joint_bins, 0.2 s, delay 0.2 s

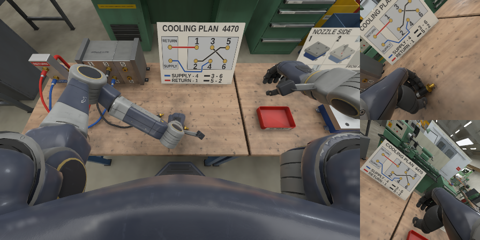R joints 105 100 -84 138 67 -48 47, 380 -300 1152, 21 0 -98, 98 0 21, 26, tips 15 26 124, 21 67 125, 4 68 126, -12 68 122, -28 70 110. L joints 11 66 -127 107 17 -79 116, 340 -2 874, 0 0 -100, -99 14 0, 26, tips 15 -26 124, 21 -67 125, 4 -67 125, -13 -68 121, -27 -70 109. Torso joints 683. Base. Head 0 66. Camera 92 -1 1521, 41 0 -91, 0 -100 0

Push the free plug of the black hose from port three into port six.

128 128 128 128 128 128 128 69 128 128 128 128 128 128 128 128 128 128 128 128 128 128 128 128 128 128 128 128 128 128 43 128 127 128 128 130 128 128 130 128 128 130 128 128 130 128 128 128 128 128 128 128
